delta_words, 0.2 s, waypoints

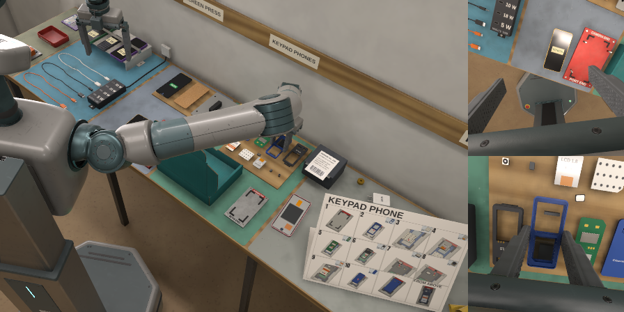R 231 1229 1065, 0 100 0, -78 0 62, 48. L -378 931 1188, 0 100 0, 99 0 -16, 128. Base. Camera 1279, 4 77 63, 100 -5 0

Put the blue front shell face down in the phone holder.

R left 17 up 10 near 35 tipaway 0 close 2 L up 1 near 1 tipaway 0 B500500500
